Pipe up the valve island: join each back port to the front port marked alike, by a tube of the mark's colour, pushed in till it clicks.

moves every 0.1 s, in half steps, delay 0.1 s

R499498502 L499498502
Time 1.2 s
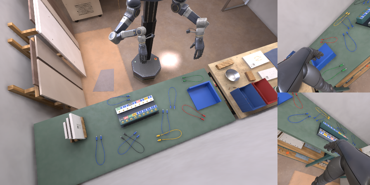C570 R515759436500600500518500402096t515488623i521606624m504606625r487607622l472604602e443745481 L622735432500600500482500598096t515512623i521394624m504394625r487393622l472396602e654730509

R497492501498502499500 L501492503497498501500
R496480501499504497500 L503482503497494503500
R492460499496510492500 L511468506491486508500
R484438497494518487500 L520454509485476512500
R473422491490528480500 L532448513482466517500
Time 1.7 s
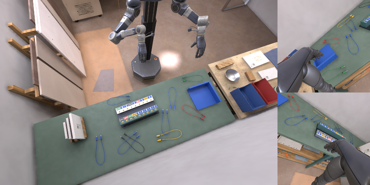C570 R514753435504600498512498401096t515488623i521606624m504606625r487607622l472604602e444744480 L624730432496600495475504597096t515512623i521394624m504394625r487393622l472396602e654729509

R461416485487536475500e475462498 L541450516478458522500
R449420481486538472500e463456509 L551456517475456525500
R439426475486540472500e458460520 L557462519473454525500
R432436469487542470500e461472527 L561472518473454525500
R427442465485542470500e473492529 L563480519475454523500
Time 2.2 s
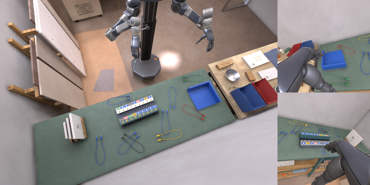C570 R501731429525595481475487404096t515488623i521606624m504606625r487607622l472604602e437735481 L637717435482593467436514576096t515512623i521394624m504394625r487393622l472396602e657732515

R423452464484542472500e483508526 L565484520475454523500
R420460463486542472500e488514523 L565490520473454525500
R418466460486542472500e493518521 L565496520473454525500
R416472460484542472500e498520518 L565502520475456523500
R415478459484540472500e498522518 L559510518479460520500
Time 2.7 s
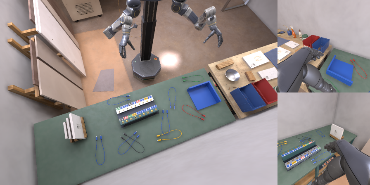C570 R478718415538580453432489427096t515488623i521606624m504606625r487607622l472604602e431738489 L657714439483574435406508533096t515512623i521394624m504394625r487393622l472396602e655743524

R415486459486540472500e502524513 L554516516481464519500
R420494461487538475500e505522510 L540516511485474514500
R428502463488530479500e507522511 L527514507491486508500
R446508474492520487500e506518508 L513510504497494503500
R465510484496512492500
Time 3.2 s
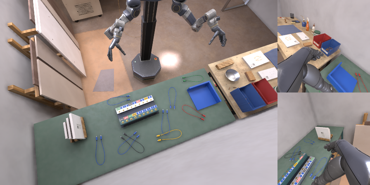C570 R458717404536566434413499451096t515488623i521606624m504606625r487607622l472604602e432742492 L667718440490565424401500513096t515512623i521394624m504394625r487393622l472396602e652749527

R483506494
R496502501
L501498504
hold
hold
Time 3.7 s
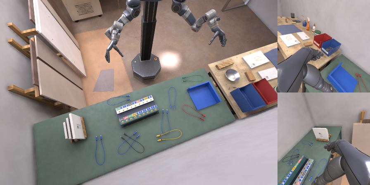C570 R455718403535565432411500454096t515488623i521606624m504606625r487607622l472604602e433744493 L668718441490565424401500513096t515512623i521394624m504394625r487393622l472396602e652750527

hold
hold
R501496504 L499498504
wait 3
L499498502m500502500
Li498500500m500519499r500511501l500502501
Li496500500m500544485r500542494l502524507
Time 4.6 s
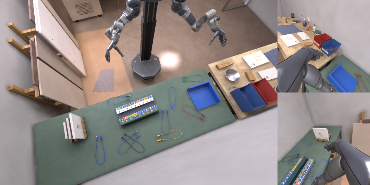C570 R455718403535565432411500454096t515488623i521606624m504606625r487607622l472604602e432744493 L667718441490565424401500513096t515512623i521394624m504394625r487393622l472396602e652750527

Li495500500m501556462r502564467l506554496
Lm502543456r503553448l507562468
Li498500500m502519468r502525453l504539454
Lr501504475l502513465
Lm501501493l501500485
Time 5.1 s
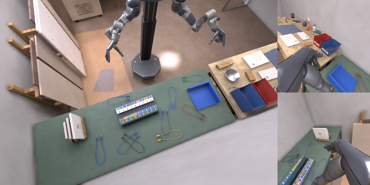C570 R455718403535565432411500454096t515488623i521606624m504606625r487607622l472604602e432744493 L667718441490565424401500513071t515512623i516396624m506456582r490461575l478462578e652750527

Lm500500495r500499497l501500497
Rm500498500 Lr500500498l501500498
Ri498500500m500481499r500489501l500498501 Ll500500498
Ri496500500m500456485r500458494l502476507
Ri495500500m502444462r502436467l506446496 Ll500500498
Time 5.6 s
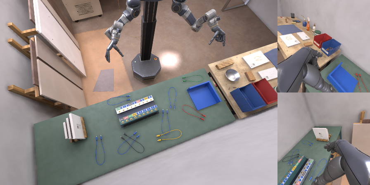C570 R455718403535565432411500454096t515488623i521606624m504602625r487605622l472604602e432744493 L667718441490565424401500513072t515512623i516395624m506456575r490460566l479461562e652750527

Ri496500500m502457456r503448447l507438468
Rm502481468r502475453l504461454
Rm501495486r501496475l501488464 Ll500500499
Rm500499493r500500493l501500485
Rt500501500i500497501m500500495r500500497l501500494
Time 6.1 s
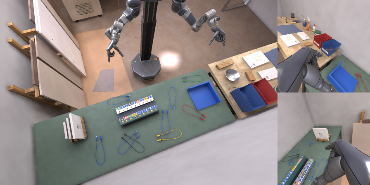C570 R455718403535565432411500454072t515488623i515605624m506544579r490540569l478539566e432744493 L667718441490565424401500513072t515512623i516395624m506456574r490460566l479461560e652750527

R503502499t500509501i500486501l501500496
R509508492502500501500t500512501i500484499
R519526481509500505500t500514500i500486496
R527548469516500509500t500512494i500488485
R533572463525500515500t500513487i501488484e516490470
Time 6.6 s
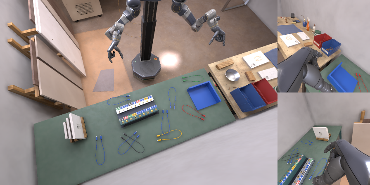C570 R457721401534567435411500454052t515500624i515589623m506544574r490540566l479539560e434744491 L667718441490565424401500513072t515512623i516395624m506456574r490460566l478461560e652750527

R536594461532498517500t501512484i501490488e520490466
R531608464534498520500t501510487i501490495e527496465
R527614469535498520500t501513493i501491499e531500464
R523616474535498520500i501495500e533498465
R520618477535498520500t500504499i500497500e537500464
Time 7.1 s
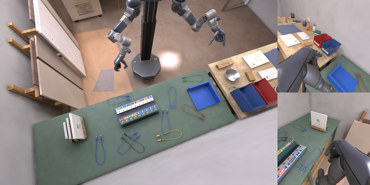C570 R466752390521590461412500452021t517521607i517570608m506544574r490540566l479539560e442743480 L667718441490565424401500513072t515512623i516395624m506456574r490460566l478461560e652750527

R517622480535498520500e542502463
R513622485534498520500t500499500e547506465
R509614490530500516500t500502500i500499500e548506470
R508602494525500513500t500503500e545504473
R503576497518498510500t500503499i501495498m500500499r500501499l500500499
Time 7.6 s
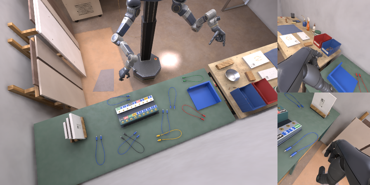C570 R470785386504600493413500451017t517524606i517568608m506544574r490540566l479539560e454744472 L668718441490565424401500513072t515512623i516395624m506456574r490460566l478461560e652750527

R501548498511498506500t500502500i500499500m501500500r500501500l500499500
R499524502t501505499i501495498m500500499r500500499l500500499
Rt501500501i500502501m500500501r500500501l500500501
hold
R499498502t500498501i499503501
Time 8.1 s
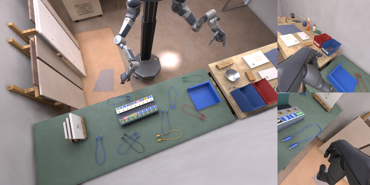C570 R470795386500600500413500450012t517528606i518565607m506544574r490540566l478539559e457745471 L668718441490565424401500513072t515512623i516395624m506456574r490460566l478461560e652750527

hold
B501498501
B504494503
B507487506
B511480509
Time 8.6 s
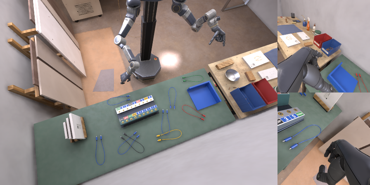C570 R470795385500600499414500450014t517526607i517567608m506544575r490540566l478539560e456745469 L668718441490565424401499512072t515512623i516395624m506456574r490460566l478461560e651750527

R494502498500500500500 B514474512
B518468515
B521463517
R497500501 B524458520
B526454522
